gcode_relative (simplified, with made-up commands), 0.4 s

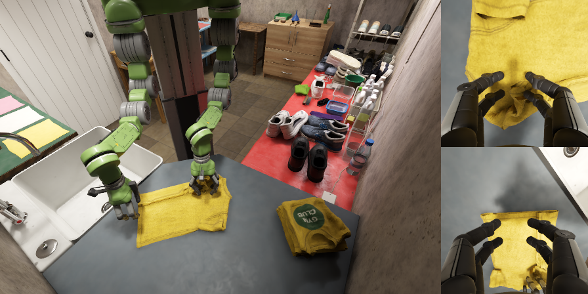R 546 -363 964, -1 0 -100, -99 15 1, 44, tips 19 -30 147, 18 30 147, -18 30 147, -18 -30 147. L 529 -90 901, 19 -7 -98, -36 -93 0, 35, tips 19 25 147, 18 -26 147, -18 -25 147, -18 25 147. Base. Camera 1034 -189 1621, -68 24 -69, 37 93 -5

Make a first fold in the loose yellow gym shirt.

T1 G91 G1 X0.0 Y0.0 Z0.0 A0.0 B0.0 C0.0 S44.2
T2 G91 G1 X0.6 Y-1.8 Z-13.1 A-0.3 B-0.2 C1.0 S35.5
